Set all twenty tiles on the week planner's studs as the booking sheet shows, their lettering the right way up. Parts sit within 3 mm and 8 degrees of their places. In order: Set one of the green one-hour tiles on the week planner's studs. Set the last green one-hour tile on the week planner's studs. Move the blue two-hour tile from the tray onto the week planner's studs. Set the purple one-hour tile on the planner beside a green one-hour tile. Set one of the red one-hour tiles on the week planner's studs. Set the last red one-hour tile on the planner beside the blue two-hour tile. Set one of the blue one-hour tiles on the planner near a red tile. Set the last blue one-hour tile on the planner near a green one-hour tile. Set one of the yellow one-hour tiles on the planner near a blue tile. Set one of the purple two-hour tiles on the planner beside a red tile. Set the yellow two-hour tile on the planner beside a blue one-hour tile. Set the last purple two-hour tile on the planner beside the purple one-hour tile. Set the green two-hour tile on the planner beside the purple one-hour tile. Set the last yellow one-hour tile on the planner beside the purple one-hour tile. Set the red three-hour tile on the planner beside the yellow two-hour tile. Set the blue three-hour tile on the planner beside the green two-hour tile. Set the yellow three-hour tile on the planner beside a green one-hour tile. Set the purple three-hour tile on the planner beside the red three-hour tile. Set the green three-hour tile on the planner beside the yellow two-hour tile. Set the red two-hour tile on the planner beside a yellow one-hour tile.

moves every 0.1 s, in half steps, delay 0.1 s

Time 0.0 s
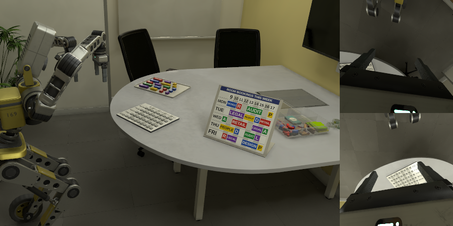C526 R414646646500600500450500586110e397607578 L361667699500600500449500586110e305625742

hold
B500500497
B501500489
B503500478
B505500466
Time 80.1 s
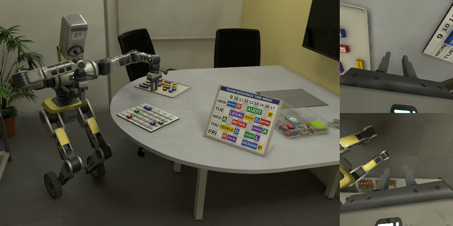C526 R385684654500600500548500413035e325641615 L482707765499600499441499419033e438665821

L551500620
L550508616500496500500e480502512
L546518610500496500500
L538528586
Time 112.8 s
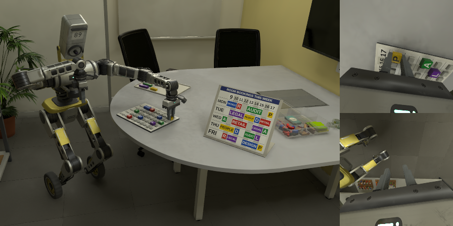C526 R385684654500600500548500413035e325641615 L510721681500600500433500426033e466673738

hold
L500490500
L500476500
L498454510500494500500
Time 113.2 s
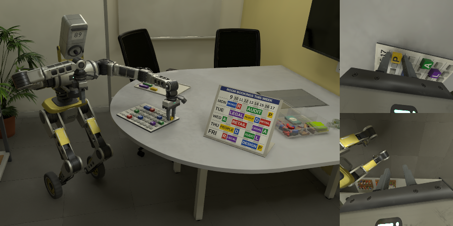C526 R385684654500600500548500413035e325641615 L510720681500600500433500426033e466672738

L494434528500482500500
L490436558500462500500
L486462594500440500500
L481486618500424500500
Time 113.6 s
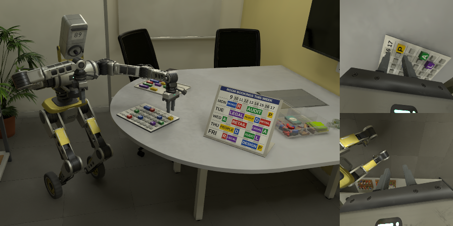C526 R384684654500600500548500413035e325641615 L508708690501600500449500414033e469669752

L477498630500416502500
L475500632500414502500
L477502632500414502500
L477502632500414502500
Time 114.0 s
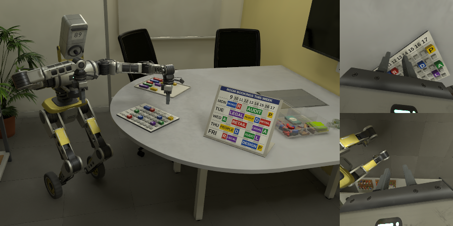C526 R385684655500600500548500413035e325641615 L504707718501600500509500400033e467671781

L477502632500414502500
L477500632500414502500
L475500632500414502500
L477500630500414502500
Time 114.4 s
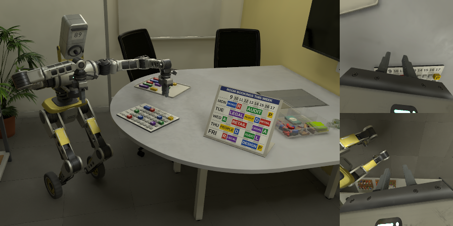C526 R385684654500600500548500413035e325641615 L500707742501600500560499420033e458669800

L477500630500414502500e424472584
L477502630500414502500e420480574
L477500630500416500500e420480562
L477500630502416500500e420478552
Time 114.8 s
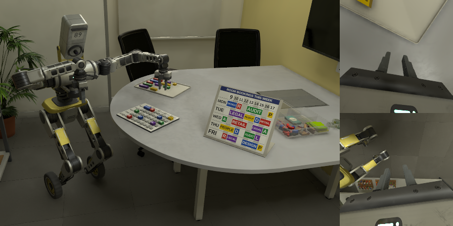C526 R385684654500600500548500413035e325640615 L494707774500600499598500480033e437662822

L477500630502416500500e420480544
L477500630500416500500e424486536
L477500630500416500500e432488528
L479508626500418502500e442490520
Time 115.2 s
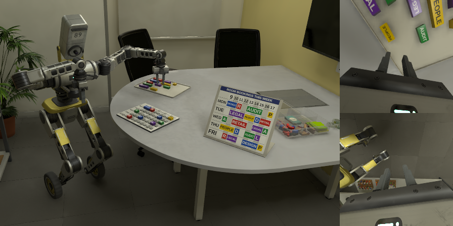C526 R385684654500600500548500413035e325641615 L490707799501600500594499535033e424659828

L481518618500422500500e454494514
L484528592500440500500e466502510
L490536556500464500500
L496534526502482500500
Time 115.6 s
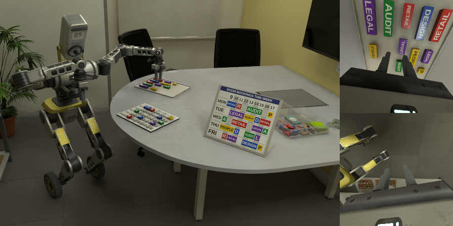C526 R384684655500600500548500413035e325641615 L485711823500600499561500579033e413658832

L500522510
L500510502
hold
hold
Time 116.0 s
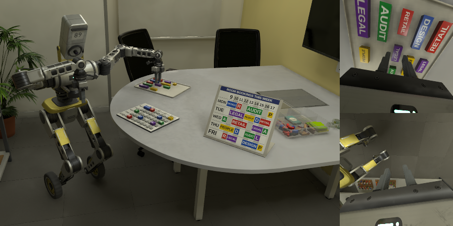C526 R385684654500600500548500413035e325641615 L485716827500600500554500584033e413659832

hold
L502512500
L502524500500502502500
L502530500
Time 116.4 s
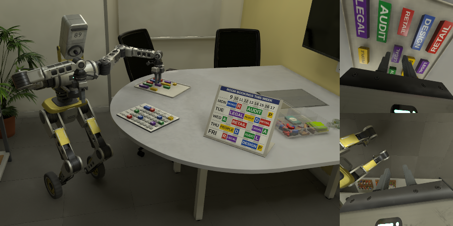C526 R385684654500600500548500413035e325641615 L485719827500600500555500584033e413659832

L500528500
L500516500
hold
hold
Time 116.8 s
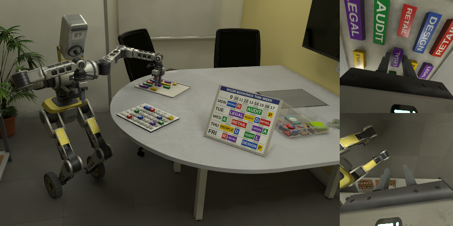C526 R385684655500600500548500413035e325641615 L485722827499600500555500583033e414660832

L500500500500500498467
hold
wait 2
L500498500
L500486500
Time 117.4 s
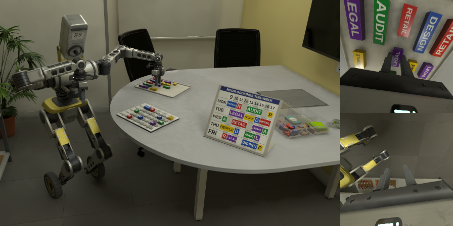C526 R385684654500600500548500413035e325641615 L485722827500600500555500583023e413660832

L500468498500502500500
L496438484500512500500e498492500
L492418462500524502500e496492500
L484434426500544502500
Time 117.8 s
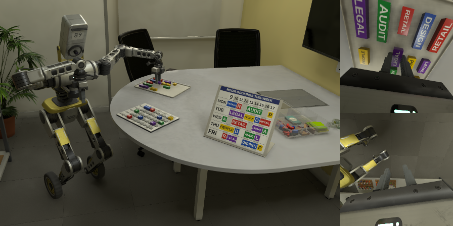C526 R385684655500600500548500413035e325641615 L485715825500600500558500581023e413659832

L478464394500564502500
L475486376500576500500
L475496370498580500500e526510494
L475502368498582500500e540518490
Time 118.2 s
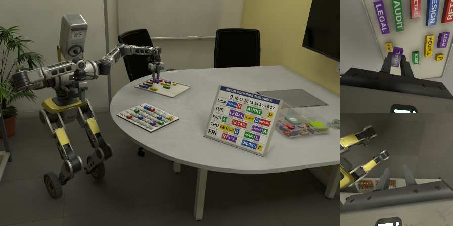C526 R385684654500600500548500413035e325640615 L481705805500600501587499550023e414657832

L475502368498582502500
L473500368498582502500
L473500370498582500500
L473500370500580500500
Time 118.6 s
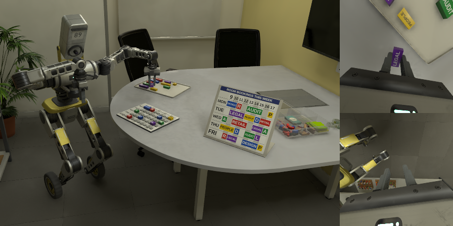C526 R385684654500600500548500413035e325641615 L475705777500600500600500490023e425660828

L475500370500580500500
L475500370498580500500
L473500370498580500500
L473500370500582500500
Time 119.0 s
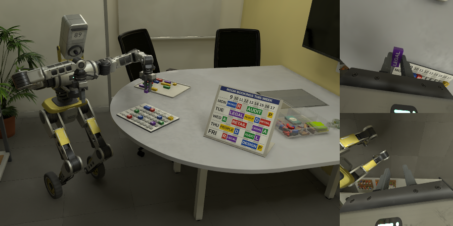C526 R385684654500600500548500413035e325641615 L469705749500600500576500435023e445664815

L475502368500582500500e585530380
L475500368498580500500e571522368
L473500368498580500500e555516366
L473500370500580500500e541508366
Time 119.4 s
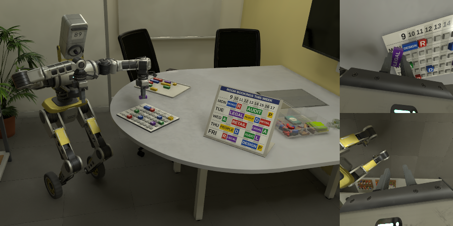C526 R385685655500600500548500413035e325641616 L463705717500600500517500402023e466671782

L473500370500580500500e525490366
L473500370498580500500e513474374
L475502374498578500500e501478382
L480514396498564500500e492498402
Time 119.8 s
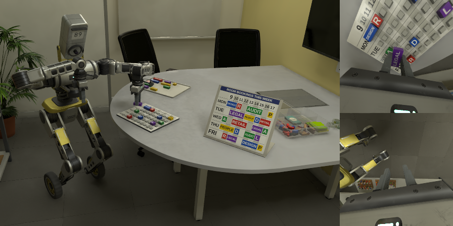C526 R385685655500600500548500413035e325641615 L457705689500600501458501409023e469668754

L484524422498548500500e490504430
L492534456498528500500e492512462
L498536482
L500530498
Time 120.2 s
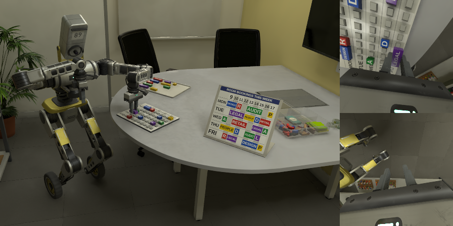C526 R385684654500600500549500413035e325640615 L454710675500600501433501426023e468669744

L500518502
hold
hold
hold
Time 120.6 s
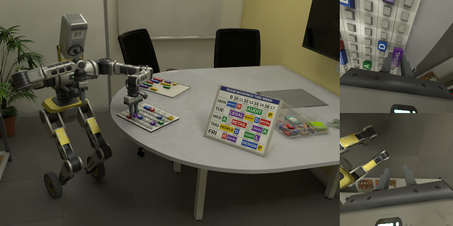C526 R385684655500600500548500413035e325640615 L454714675500600500433500426023e468671744

L502512502
L502524504
L502530502
L500526500
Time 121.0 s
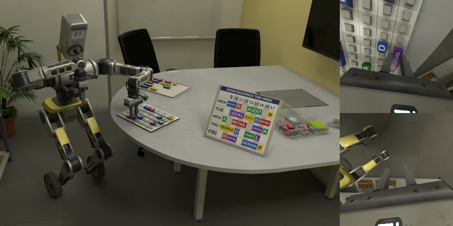C526 R385684655500600500548500413035e325640615 L454718675500600500433500426023e468673745

L500520500
L500514500
L500508500
hold
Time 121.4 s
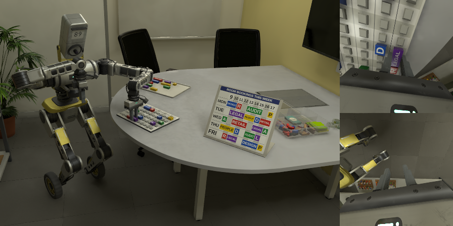C526 R384684655500600500548500413035e325640615 L454721675500600500433500426023e468674745

hold
L500500500
hold
hold
hold
L500500500500500500510
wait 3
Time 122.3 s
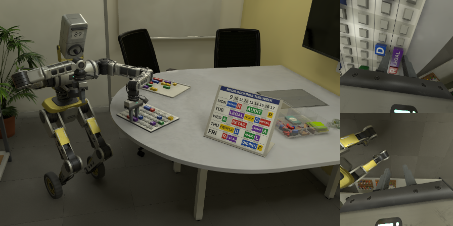C526 R385684654500600500548500413035e325640615 L454721675500600500433500426033e468674745

L500496500
L500482500
L502462508
L504438524
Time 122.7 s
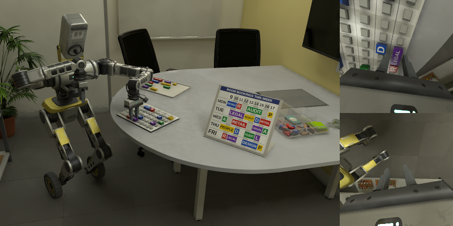C526 R385684654500600500548500413035e325640615 L454718675500600500433500426033e468673745

L510434550500498500500
L516456584
L522482612500496500500
L523496624
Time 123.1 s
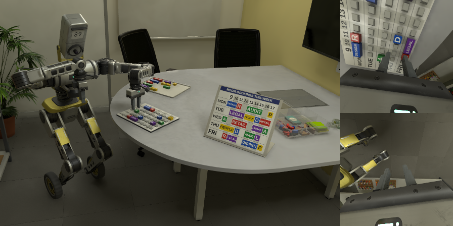C526 R385684654500600500548500413035e325640615 L457707689500600500434500425033e469669755

L523500626500496502500
L523502628502496502500
L523502630502496500500
L523500628502496500500
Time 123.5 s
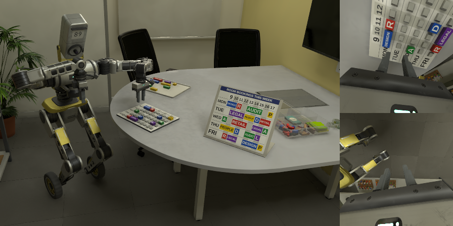C526 R385684655500600500548500413035e325640615 L462707716500600500436500423033e466668783

L523502628502496500500
L523502628500496500500
L523500628500496500500
L523500628502496500500e404486588
